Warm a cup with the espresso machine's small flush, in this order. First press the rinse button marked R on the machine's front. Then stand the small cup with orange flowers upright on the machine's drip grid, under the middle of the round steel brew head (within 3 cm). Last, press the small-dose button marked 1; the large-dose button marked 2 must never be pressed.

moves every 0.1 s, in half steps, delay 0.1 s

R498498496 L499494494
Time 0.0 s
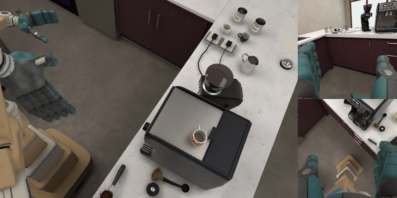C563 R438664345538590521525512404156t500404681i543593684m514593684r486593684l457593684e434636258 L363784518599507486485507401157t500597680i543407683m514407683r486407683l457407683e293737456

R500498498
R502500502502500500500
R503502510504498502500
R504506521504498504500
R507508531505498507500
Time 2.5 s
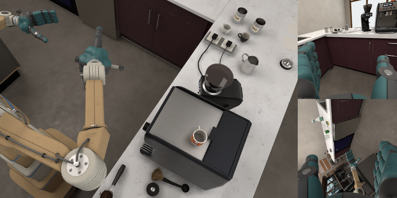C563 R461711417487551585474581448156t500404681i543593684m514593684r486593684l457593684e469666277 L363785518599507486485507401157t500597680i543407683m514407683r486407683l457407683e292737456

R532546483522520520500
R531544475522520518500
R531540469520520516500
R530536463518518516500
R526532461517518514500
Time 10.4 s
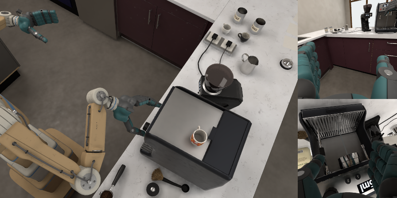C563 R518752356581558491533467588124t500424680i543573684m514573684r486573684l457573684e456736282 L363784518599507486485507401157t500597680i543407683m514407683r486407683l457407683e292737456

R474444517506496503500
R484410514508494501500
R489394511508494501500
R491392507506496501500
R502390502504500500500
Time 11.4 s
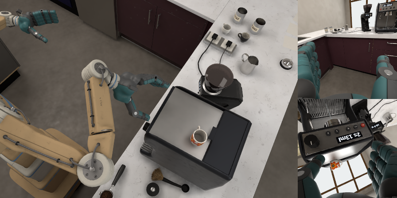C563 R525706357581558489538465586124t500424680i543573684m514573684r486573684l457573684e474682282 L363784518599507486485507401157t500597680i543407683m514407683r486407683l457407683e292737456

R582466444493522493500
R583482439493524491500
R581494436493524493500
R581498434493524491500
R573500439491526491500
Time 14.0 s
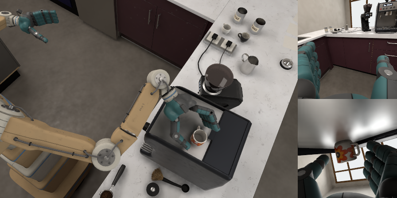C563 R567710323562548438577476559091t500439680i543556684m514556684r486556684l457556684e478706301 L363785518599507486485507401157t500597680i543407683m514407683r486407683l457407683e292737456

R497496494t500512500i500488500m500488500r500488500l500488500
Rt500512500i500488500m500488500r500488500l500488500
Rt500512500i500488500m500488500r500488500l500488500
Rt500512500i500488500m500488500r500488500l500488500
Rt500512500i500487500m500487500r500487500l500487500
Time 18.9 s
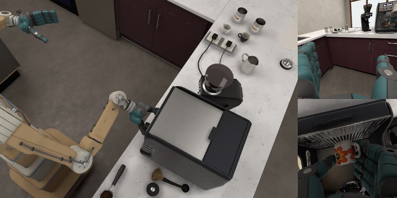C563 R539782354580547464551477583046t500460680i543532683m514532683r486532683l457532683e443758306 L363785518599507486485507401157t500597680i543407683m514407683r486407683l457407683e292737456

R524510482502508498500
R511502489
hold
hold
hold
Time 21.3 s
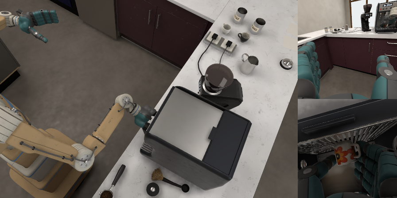C563 R543786352580547462553476581047t500459680i543533684m514533684r486533684l457533684e444757308 L363785518599507486485507401157t500597680i543407683m514407683r486407683l457407683e292737456

Rt500511498i500495499m500494499r500495499l500495499
Rt500504500i500498500m500498500r500498500l500498500
Rt500499500i500501500m500501500r500501500l500501500
Rt500499500i500501500m500501500r500501500l500501500
Rt500498500i500502500m500502500r500502500l500502500
Rt500498500i500502500m500502500r500502500l500502500
Rt500495500i500506500m500506500r500506500l500506500
Rt500488500i500513500m500514500r500513500l500513500
R498496498t500484500i500517500m500518500r500517500l500517500
Rt500484500i500517500m500517500r500516500l500516500
Rt500490500
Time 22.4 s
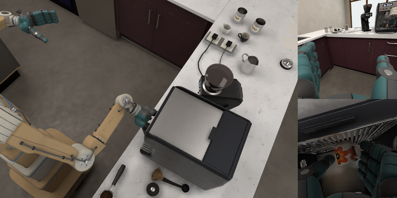C563 R543786352579547462553476581075t500447680i543548684m514548684r486548684l457548684e444757308 L363785518599507486485507401157t500597680i543407683m514407683r486407683l457407683e292737456

Rt500495500
Rr500502500l500502500
hold
R496496500
R485492504
R471486511500502500500
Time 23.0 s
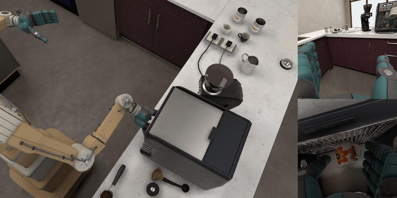C563 R542786353579547462553476581089t500441680i543556684m514556684r486556684l457556684e444757308 L363785518599507486485507401157t500597680i543407683m514407683r486407683l457407683e292737456

R454480517500500500500
R439472524
R431468523502494502500
R434464519504490504500
R451468511504492504500
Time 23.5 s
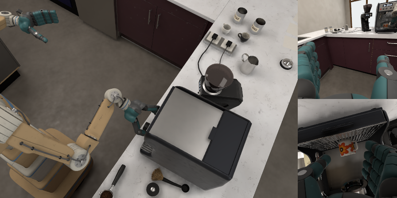C563 R527779359580549466550475583090t500441680i543556684m514556684r486556684l457556684e436762308 L363785518599507486485507401157t500597680i543407683m514407683r486407683l457407683e292737456

R467476505502496502500
R484486502500498502500
hold
hold
hold
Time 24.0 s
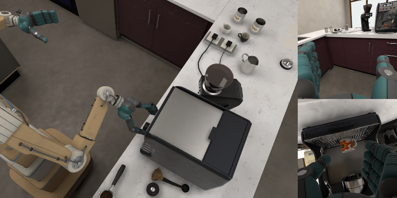C563 R522776360580551469548476584090t500441680i543556684m514556684r486556684l457556684e435763308 L363785518599507486485507401157t500597680i543407683m514407683r486407683l457407683e292737456

R484478496502498498500
R468458495504494498500
R461440488506494499500
R462428484506494497500
R466428482506496497500
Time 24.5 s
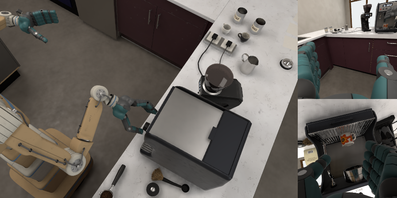C563 R515764359583550475544471585090t500441680i543556684m514556684r486556684l457556684e435762302 L363785518599507486485507401157t500597680i543407683m514407683r486407683l457407683e292737456

R474436481504498496500
R486442480503500494500
R498452480503500494500
R514470479
R524488478500502500500
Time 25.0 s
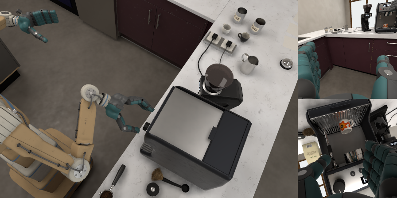C563 R512751354585548478541466585090t500441680i543556684m514556684r486556684l457556684e443755295 L363785518599507486485507401157t500597680i543407683m514407683r486407683l457407683e292737456

R524498482
R517500488500502500500
R507498493
hold
hold
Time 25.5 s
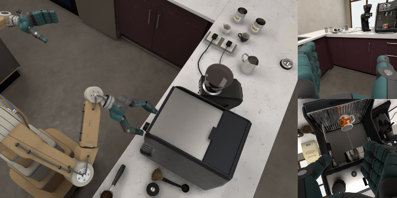C563 R516751352585547477542467585090t500441680i543556684m514556684r486556684l457556684e446751291 L363785518599507486485507401157t500597680i543407683m514407683r486407683l457407683e292737456

hold
R487498505
R470498513
R453496523502500502500l500500499
R441496528504500502500
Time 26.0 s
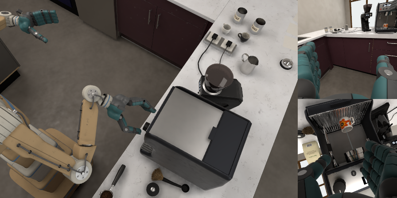C563 R511751355585548477542467584090t500441680i543556684m514556684r486556684l457556684e440758298 L363784518599507486485507401157t500597680i543407683m514407683r486407683l457407683e292737456

R440496530504498504500
R445496526504498504500
R451496523504498504500
R460498520504498504500
R466498514504498504500
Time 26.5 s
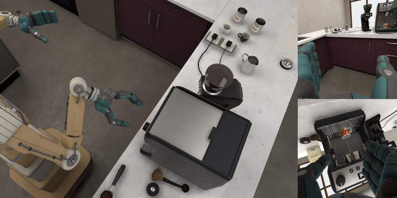C563 R496751363583553481541465584090t500441680i543556684m514556684r486556684l457556684e424768313 L363785518599507486485507401157t500597680i543407683m514407683r486407683l457407683e292737456

R473498511504500504500
R479498508504500502500
R483500506
hold
R498498498
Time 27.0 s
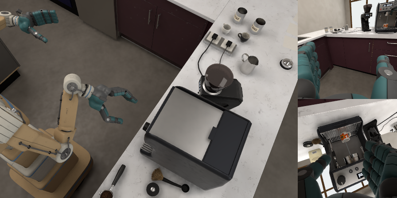C563 R491751366582555483541464584090t500441680i543556684m514556684r486556684l457556684e416771320 L363785518599507486485507401157t500597680i543407683m514407683r486407683l457407683e292737456

hold
hold
R500498498
hold
hold
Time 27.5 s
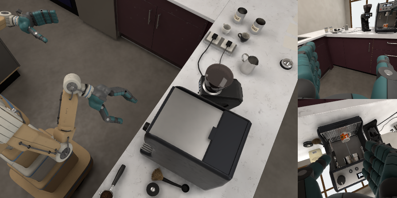C563 R491751366582555483541464584090t500441680i543556684m514556684r486556684l457556684e415771320 L363785518599507486485507401157t500597680i543407683m514407683r486407683l457407683e292737456

hold
hold
hold
hold
hold
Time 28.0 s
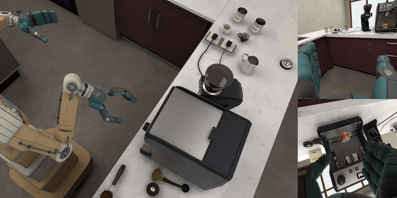C563 R491751366582555483541464584090t500441680i543556684m514556684r486556684l457556684e415771320 L363785518599507486485507401157t500597680i543407683m514407683r486407683l457407683e292737456

hold
hold
hold
hold
hold
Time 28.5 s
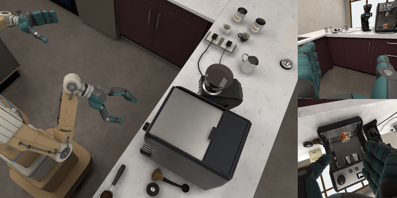C563 R491751366582555483541464584090t500441680i543556684m514556684r486556684l457556684e415771320 L363785518599507486485507401157t500597680i543407683m514407683r486407683l457407683e292737456

done
